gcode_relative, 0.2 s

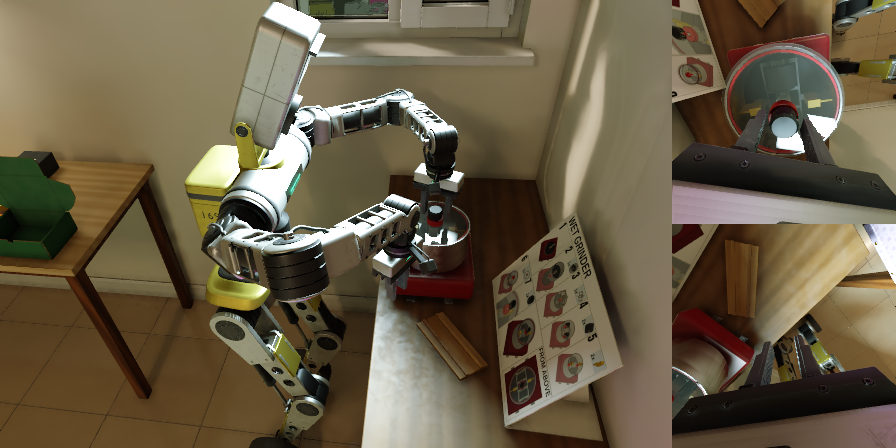R 368 -140 222, 0 0 -100, -46 -89 0, 30. L 427 141 217, 0 0 -100, -96 29 0, 49. Base. Camera 448 -844 1012, -21 73 -65, 97 23 -6

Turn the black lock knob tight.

T2 G91 G1 X0.0 Y0.0 Z0.0 A0.0 B0.0 C0.0 S61.3
